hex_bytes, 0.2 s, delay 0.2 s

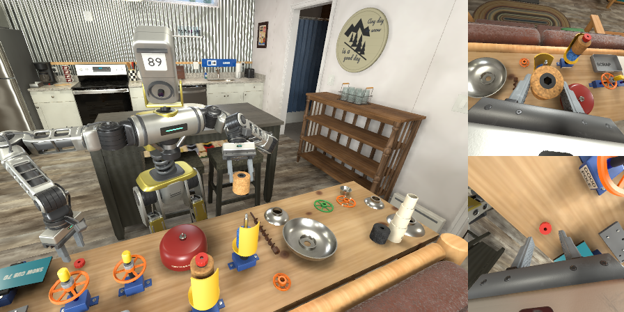R -514 610 500, 0 100 0, -10 0 -99, 50. L 33 393 617, 10 70 -70, -99 0 -14, 55. Base. Camera 685, 1 45 89, 100 -2 0

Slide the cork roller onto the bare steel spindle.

7FD7EF8F48008008008B78D97EF8EC800800800964800800800
